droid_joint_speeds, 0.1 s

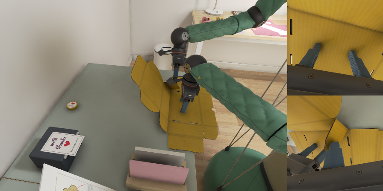R joints 7 32 -34 103 57 -72 31, 576 -126 817, -1 53 -85, 1 -85 -53, 0. L joints 13 18 -53 99 18 -90 53, 531 -16 765, 6 0 -100, 0 -100 0, 64. Torso joints 945. Base. Camera 637 595 1328, 10 -75 -65, -99 -14 2

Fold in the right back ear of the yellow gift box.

[-0.02, 0.16, 0.11, 0.13, 0.15, -0.07, -0.01, 1.00, 0.00, 0.00, 0.00, 0.00, 0.00, 0.00, 0.00, 0.42, -0.001, 0.000, 0.000, 0.00]
